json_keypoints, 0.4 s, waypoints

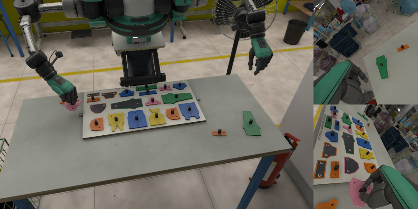R 397 -358 62, 0 -1 -100, 58 81 -1, 1, tips 15 36 124, 16 60 125, 7 45 62, -10 42 56, -22 41 51. L 468 447 174, 0 0 -100, -100 -8 0, 12, tips 15 -27 125, 15 -66 126, 7 -43 74, -10 -40 66, -21 -39 59. Base. Camera 1261 -135 783, -72 14 -68, 19 98 0
{"right": {"points": [396.9, -357.1, 182.3, 390.7, -366.6, 62.4, 403.2, -349.2, 62.3], "thumb": [15.1, 36.3, 124.2], "index": [15.6, 60.0, 124.9], "middle": [6.9, 45.4, 62.5], "ring": [-9.8, 42.0, 56.2], "little": [-21.9, 41.3, 51.1]}, "left": {"points": [468.3, 447.7, 293.6, 452.0, 446.0, 173.6, 484.4, 448.7, 173.6], "thumb": [15.0, -27.2, 124.6], "index": [15.1, -65.9, 125.7], "middle": [6.6, -43.4, 74.0], "ring": [-9.7, -40.0, 65.7], "little": [-21.1, -38.6, 59.3]}, "base": [0.0, 0.0, 0.000]}

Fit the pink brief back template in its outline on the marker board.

{"right": {"points": [397.4, -328.0, 182.0, 397.0, -338.6, 62.0, 398.6, -318.6, 61.9], "thumb": [15.9, 45.4, 120.7], "index": [17.4, 51.0, 121.7], "middle": [6.8, 45.4, 62.4], "ring": [-10.7, 42.6, 55.5], "little": [-21.7, 42.0, 51.3]}, "left": {"points": [467.9, 447.6, 293.4, 451.6, 446.5, 173.4, 484.2, 448.8, 173.4], "thumb": [15.1, -27.0, 124.7], "index": [15.0, -65.7, 125.6], "middle": [6.6, -43.7, 73.9], "ring": [-9.8, -39.9, 65.7], "little": [-20.8, -38.6, 59.3]}, "base": [0.3, -0.1, 0.000]}
